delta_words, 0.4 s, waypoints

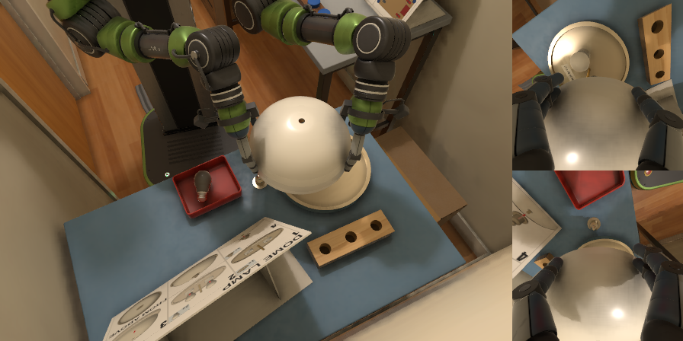R -46 690 426, 22 98 1, -10 1 100, 101, tips 0 -60 146, 12 58 147, -12 59 146. L 167 687 424, -9 100 0, -10 -1 -99, 101, tips 0 59 146, 12 -56 147, -12 -62 146. Base. Camera 868, -5 89 46, 100 5 0

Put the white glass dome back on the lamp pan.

R right 74 down 36 away 17 ccw 4 tipright 1 close 15t500506501i500500500m500483501 L right 64 down 40 away 33 ccw 4 close 18t500492500i500504500m500509501 B500500500
